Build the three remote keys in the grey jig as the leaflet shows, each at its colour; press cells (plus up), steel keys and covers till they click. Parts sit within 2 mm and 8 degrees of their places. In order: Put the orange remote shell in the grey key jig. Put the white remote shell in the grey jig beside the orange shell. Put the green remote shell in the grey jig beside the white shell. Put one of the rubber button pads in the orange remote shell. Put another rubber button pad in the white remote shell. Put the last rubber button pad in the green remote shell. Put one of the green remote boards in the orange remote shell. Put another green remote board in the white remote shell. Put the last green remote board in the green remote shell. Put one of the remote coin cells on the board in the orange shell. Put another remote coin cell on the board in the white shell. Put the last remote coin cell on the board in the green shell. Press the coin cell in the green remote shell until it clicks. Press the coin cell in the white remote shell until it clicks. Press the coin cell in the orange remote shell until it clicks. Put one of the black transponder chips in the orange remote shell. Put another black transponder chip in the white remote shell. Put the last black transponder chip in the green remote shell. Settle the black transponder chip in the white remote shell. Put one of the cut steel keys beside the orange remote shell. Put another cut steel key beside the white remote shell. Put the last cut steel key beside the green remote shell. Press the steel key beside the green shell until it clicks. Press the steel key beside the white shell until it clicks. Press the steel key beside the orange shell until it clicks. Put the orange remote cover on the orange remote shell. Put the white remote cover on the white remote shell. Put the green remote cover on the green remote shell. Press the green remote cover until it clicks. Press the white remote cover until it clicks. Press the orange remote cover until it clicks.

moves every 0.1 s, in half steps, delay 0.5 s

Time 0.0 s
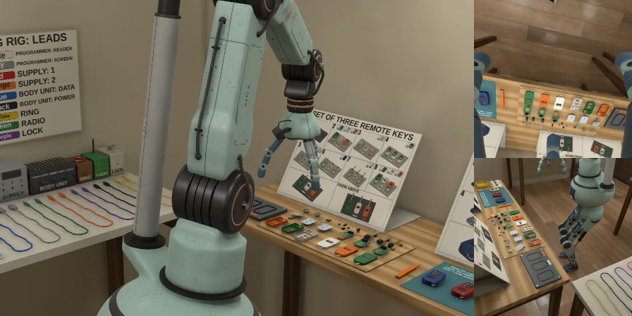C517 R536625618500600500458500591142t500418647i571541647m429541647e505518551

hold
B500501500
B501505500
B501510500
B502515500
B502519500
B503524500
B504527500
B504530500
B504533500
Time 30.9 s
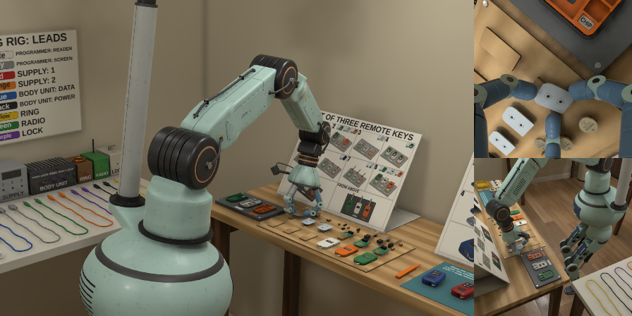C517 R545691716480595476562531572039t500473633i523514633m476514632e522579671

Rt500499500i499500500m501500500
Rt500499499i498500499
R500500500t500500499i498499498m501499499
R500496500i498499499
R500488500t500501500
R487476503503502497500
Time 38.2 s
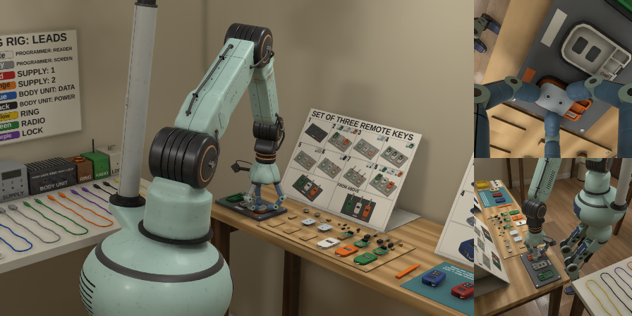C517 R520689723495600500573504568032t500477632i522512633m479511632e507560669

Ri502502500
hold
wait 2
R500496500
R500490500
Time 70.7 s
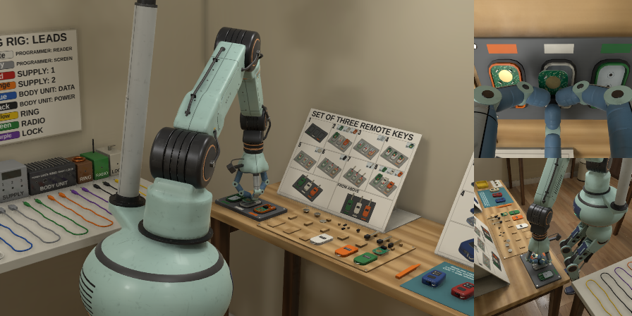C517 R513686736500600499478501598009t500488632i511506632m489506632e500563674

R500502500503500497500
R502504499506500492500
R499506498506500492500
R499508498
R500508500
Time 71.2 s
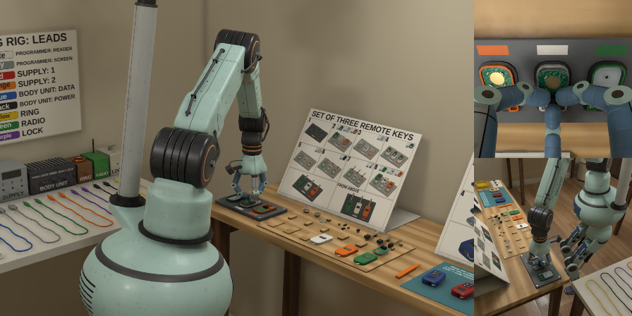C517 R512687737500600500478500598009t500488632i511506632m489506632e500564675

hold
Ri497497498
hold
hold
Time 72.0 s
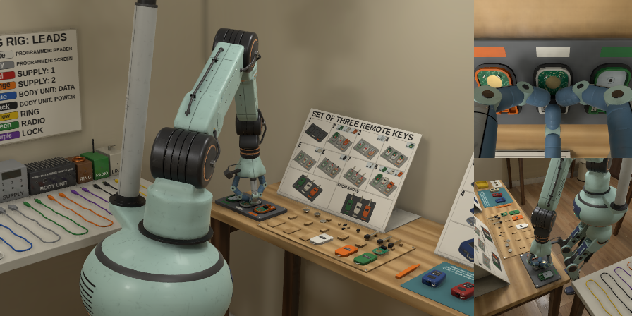C517 R512689736504600504478497597009t500488632i511506632m489506632e499563675

Rm497502500
hold
Ri501501500
hold
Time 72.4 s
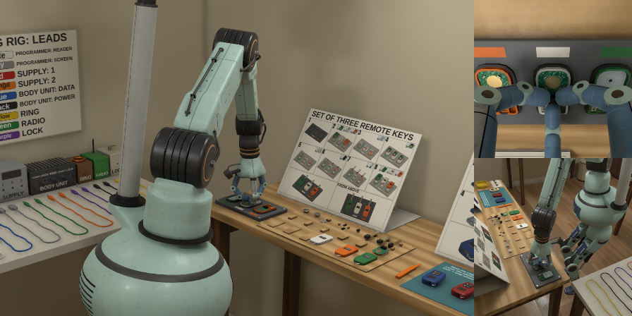C517 R512689736504600504478497597009t500488632i511506632m489506632e499563675

R500496500
R500488500t500500501
R512480490
R531474472
R557474450
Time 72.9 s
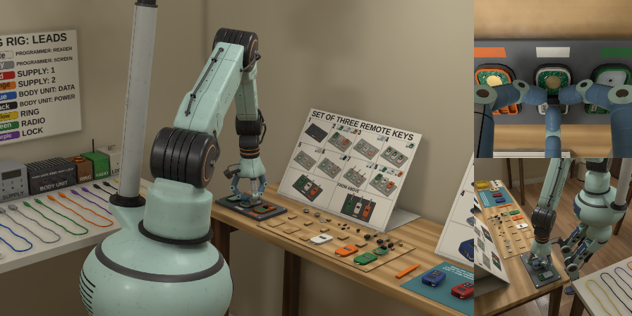C517 R512689736504600504478497597016t500484632i514508632m486508632e499563675

R581478428
R594484416498500501500
R597490414
R597494414497500500500
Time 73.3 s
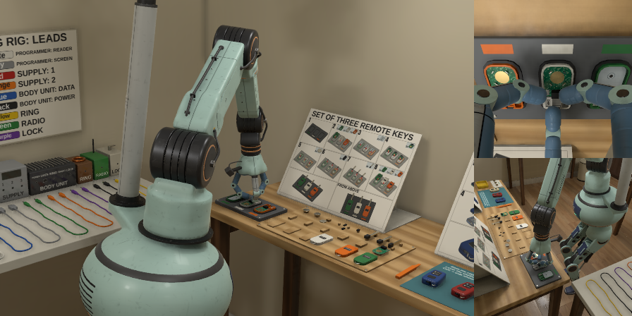C517 R514686735504600504478497597016t500484633i514508632m486508633e499561673

R597494414496500501500
R597496414
R599498413
R597498414498500501500
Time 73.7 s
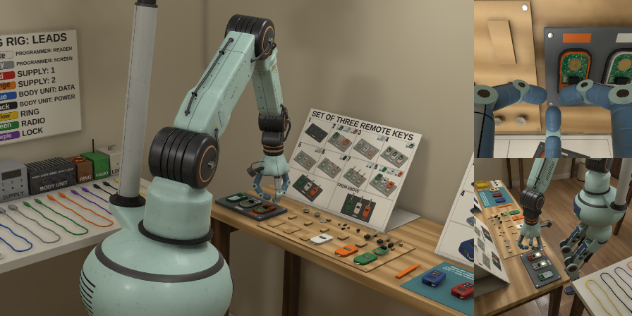C517 R531681719504600504478497597016t500484633i514508632m486508633e507554664

R597500414
R597502414497500500500
R596504412
R596506412497500500500
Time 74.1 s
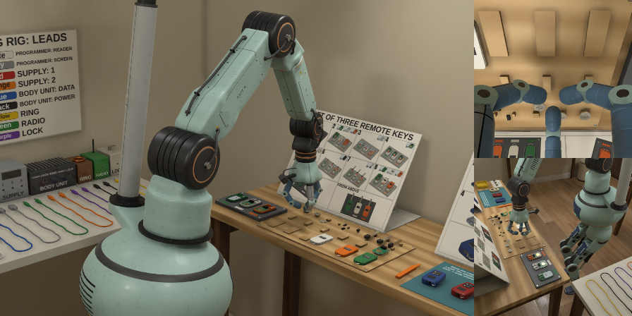C517 R552680700502600502478498597016t500484633i514508632m486508633e518550654

R597508414
R588510422498500501500
R573512434
R549516456497500500500
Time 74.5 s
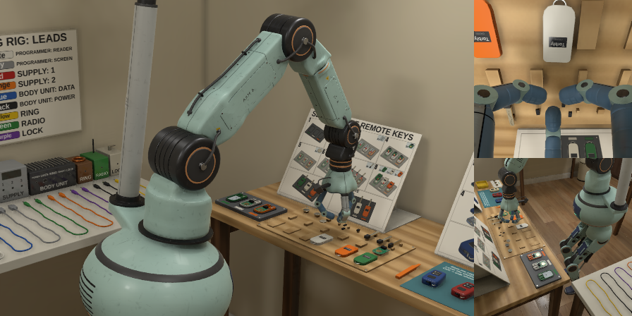C517 R573680681501600502477499597016t500484633i514508632m486508633e529551644

R526516478
R509512492
hold
hold
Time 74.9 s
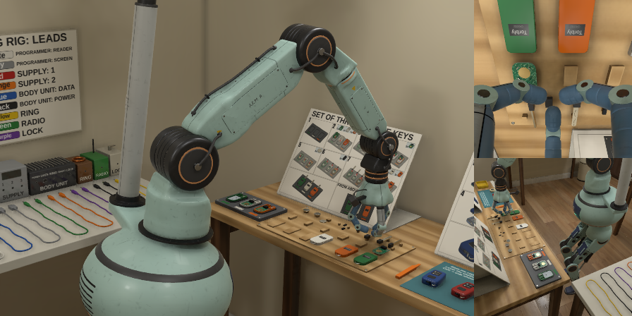C517 R591682665500600501477499597016t500484633i514508632m486508633e539555635

hold
R498510501
R498518501
R501518502
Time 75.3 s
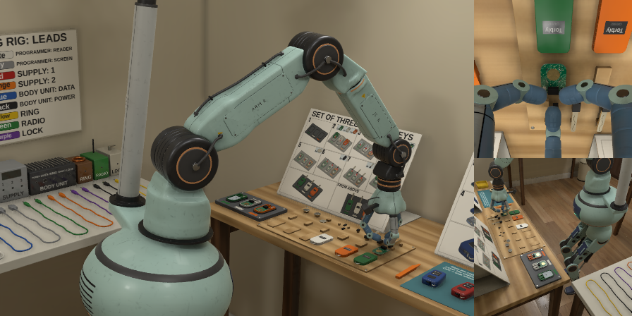C517 R598685658500600500477500597016t500484633i514508632m486508633e544559632

R501514502
R500512500
R500508500
hold
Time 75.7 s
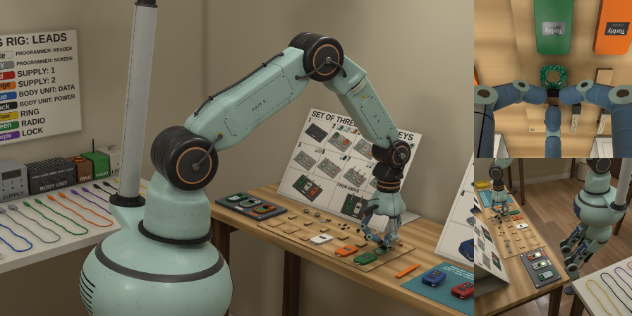C517 R598687658500600500477500597016t500484633i514508632m486508633e544560632

hold
hold
Rt500505500i496498500m504497500
hold
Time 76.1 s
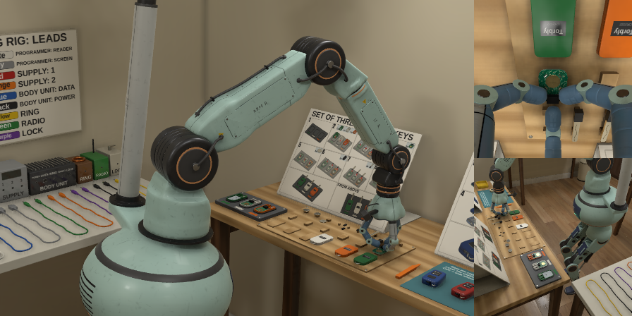C517 R598689658500600500477500597016t500484633i514508632m486508633e545562633

Rt500505500i496498500m504497500
Rt500505500i496498500m504498500
Rt500501499i498499499m502499499
Rt500502498i496498497m504498497
R500500500t500502497
R500490500
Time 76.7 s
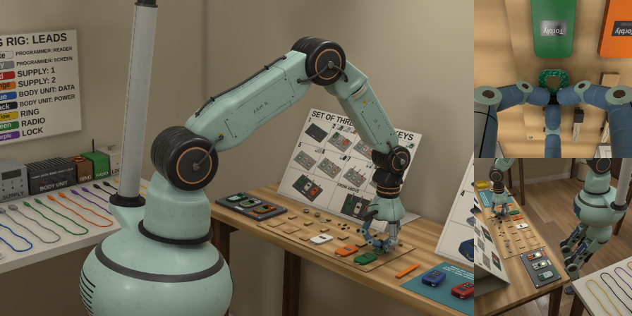C517 R598690658500600500477500597010t500487633i512507633m488507633e545562633

R488480510
R466476528
R446476550
R427480569
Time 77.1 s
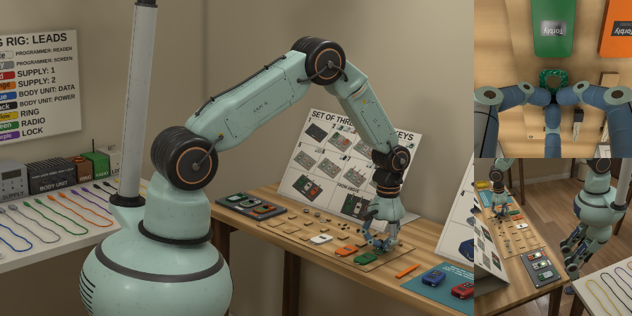C517 R598689658500600500477500597008t500489633i511506633m489506633e545562633

R416486577
R413490577
R415492579
R415494579
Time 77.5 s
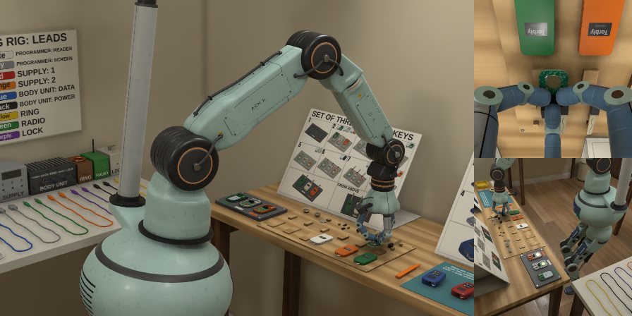C517 R595686661500600500477500597008t500488633i511506633m489506633e543559634

R413496577
R413496577
R413498580
R415500579
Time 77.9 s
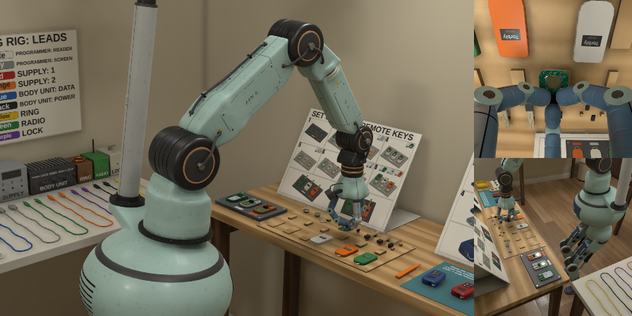C517 R575682679501600500477501597008t500488633i511506633m489506633e533554642

R415500579
R413500577
R415502576
R415502576501500502500
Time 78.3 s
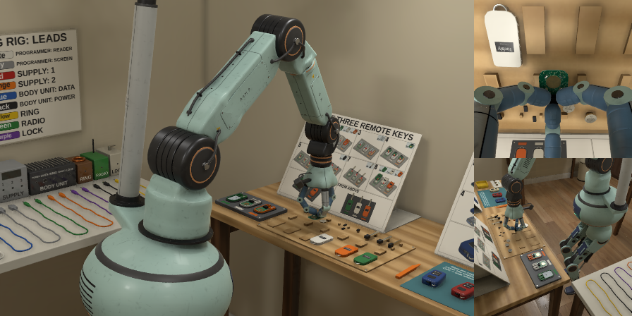C517 R557681696501600500477501597008t500488633i511506633m489506633e524552651

R415502579
R413504580
R415506579501500502500
R415508579
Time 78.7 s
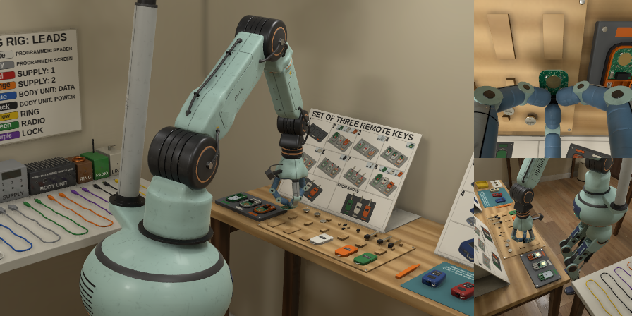C517 R538681714501600499477501597008t500488633i511506633m489506633e514554660

R419510572
R431514560
R452514542t500502499i496498497
R475516523
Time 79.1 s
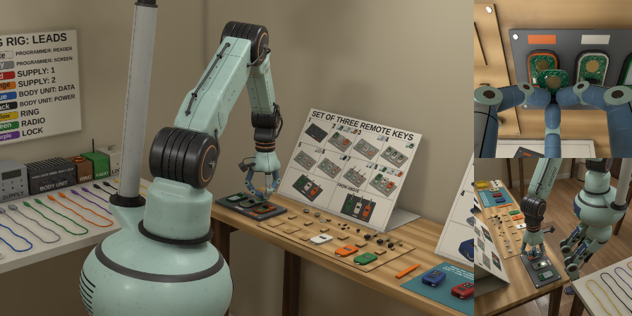C517 R522682729501600499478501597008t500488633i511506633m489506633e504558669

R492512509
hold
hold
R500500500
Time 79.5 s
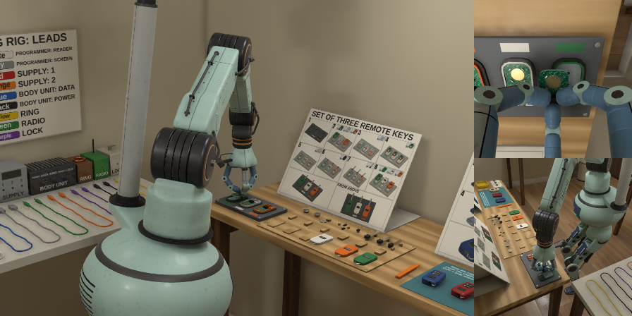C517 R503685746500600499478501597008t500488633i511506633m489506633e495567678

hold
R500502500
R500506500
R502510499500498500500
R503510500
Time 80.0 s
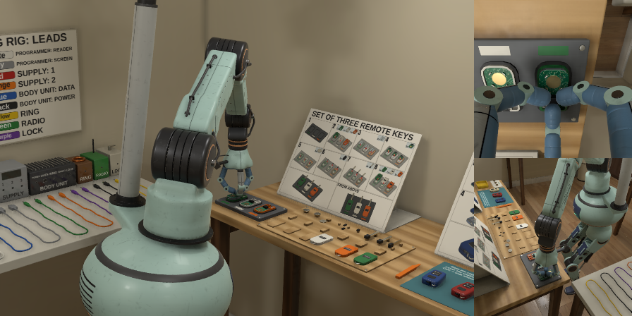C517 R501687748500600500478500597008t500488633i511506633m489506633e493570680

R500508500
hold
hold
hold
Rt500501499i498499498m502499498
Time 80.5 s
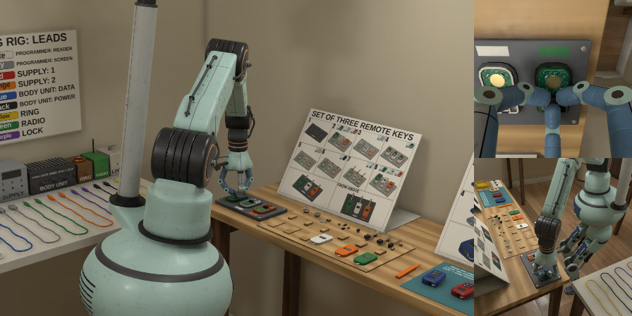C517 R502688748500600500477500597008t500488633i511506633m489506633e493571680

Rt500500501i499500500m501500500
Rt500498500i502501500m498501500
Rt500495500i504502500m496502500
hold
Ri502501500
Rm499501500
hold
R500496500
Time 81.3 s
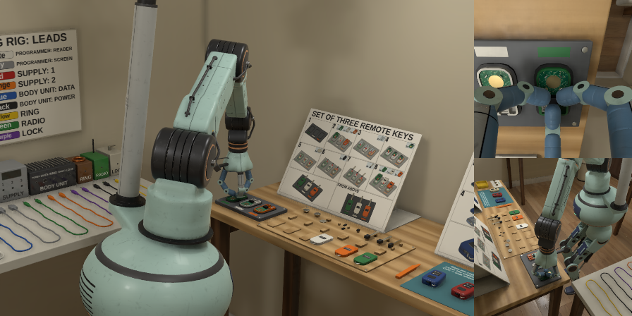C517 R502689748500600500477500597010t500487633i511507633m489506633e493571680

R500488500
R513478494
R537470485
R568468472
R595476460
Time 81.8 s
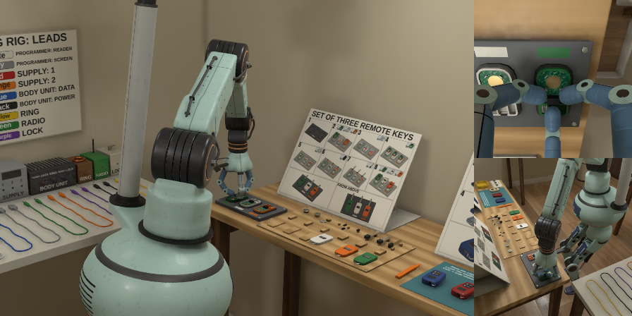C517 R502689748500600500477500597017t500483633i514508633m485508633e493571681

R609486453500502500500
R614494452
R615500451
R614506452
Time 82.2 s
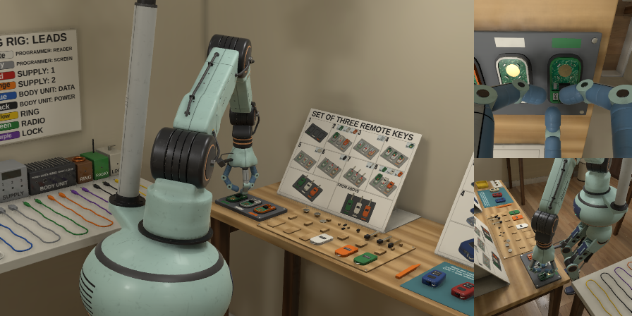C517 R507683745500600500477500597017t500483633i514508633m486508633e495568678

R605512454
R587518461
R558520476
R528520487
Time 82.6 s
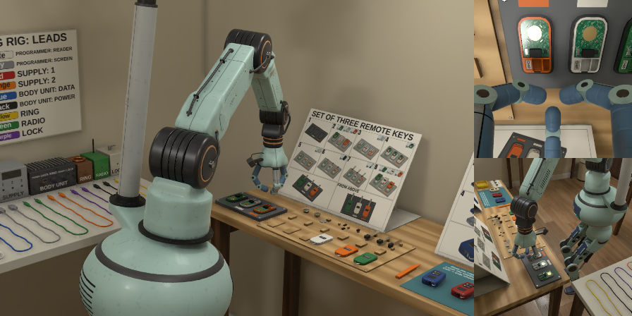C517 R527681737500600501477499597017t500483633i514508633m485508633e507563672

R510514497
hold
R500502500
hold
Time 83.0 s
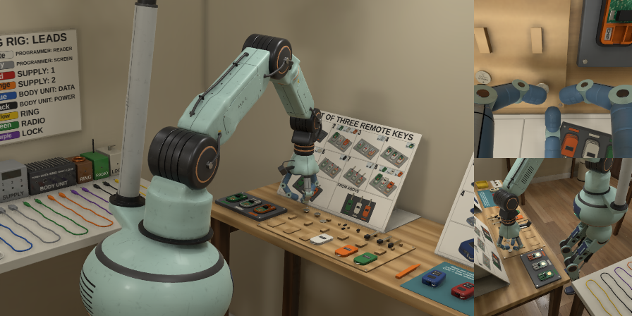C517 R550683727499600500477499597017t500483633i514508633m485508633e518566667

hold
R498508501t500498500i502501500m498501500
R498518501500502500500
R500520500m499501500
R500514500
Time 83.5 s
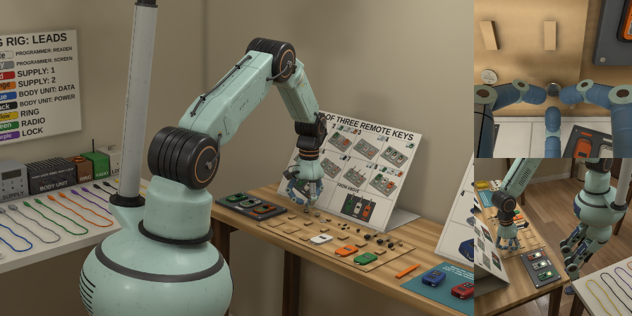C517 R554686725500600500477500597017t500483633i514508633m485508633e520568667

R500510500
R500508500
hold
hold
hold
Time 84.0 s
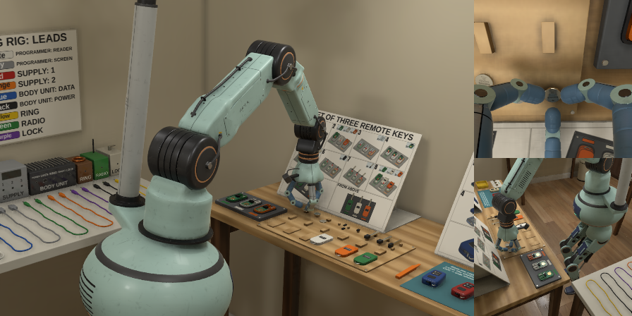C517 R553689725500600500478500598021t500482633i516509633m484509633e521570667

Rt500505500i496498500m504497500
hold
Rt500505500i495498500m504497500
Rt500504500i495497500m505498500
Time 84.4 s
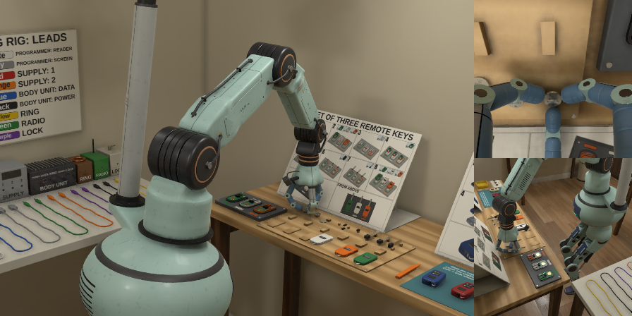C517 R553691725500600500478500598021t500481633i516509633m484509633e521571668

Rt500501499i498499498m503499498
Rt500501498i497498497m503498497
R500498500
R500490500
R487476497500510500500i497499498m503499498
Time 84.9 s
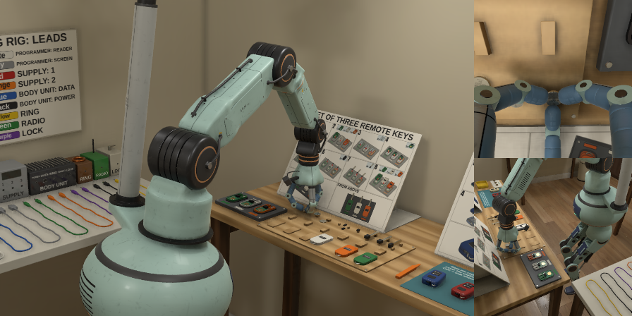C517 R553691725500600500478500598014t500485633i513508633m487507633e521571668

R465464495500530500500
R441462495500548500500
R424472493500562500500
R416486492498570501500
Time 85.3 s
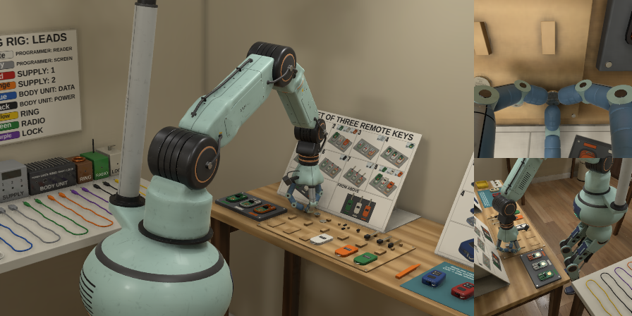C517 R553690725500600500478500598014t500485633i513507633m487507633e521571668

R410494492500574503500
R413504492501572502500
R421514493500566500500
R438520494498554501500
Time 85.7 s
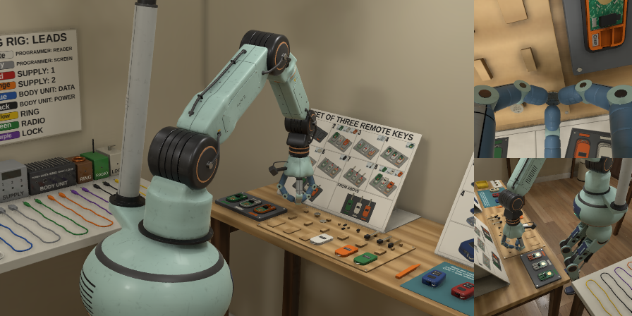C517 R544683724500600500504500600014t500485633i513507633m487507633e517563666

R468520496500538503500
R492516499501520502500
hold
hold
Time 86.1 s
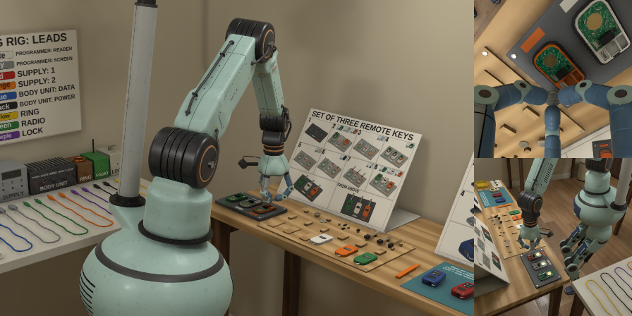C517 R525683722501600500555499584014t500485633i513507633m487507633e508556666

hold
R500506500
R500510500
R500510500
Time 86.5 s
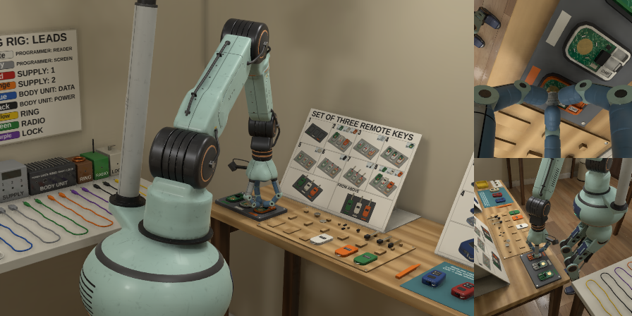C517 R519687722500600500573500568014t500485633i513507633m487507633e505557668

R500508500
hold
hold
hold
Rt500501499i499499499m502499499
